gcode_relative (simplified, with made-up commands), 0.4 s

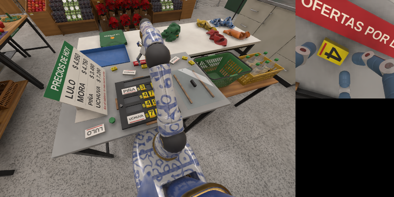R 635 -62 37, 0 -2 -100, -11 -99 2, 48, tips 0 -55 146, 18 10 147, -18 10 147. Base. Camera 7 130 533, 52 -17 -84, -30 -95 0

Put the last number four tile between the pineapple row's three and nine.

G91 G1 X0.0 Y0.0 Z-14.3 A0.0 B0.0 C0.0 S48.0
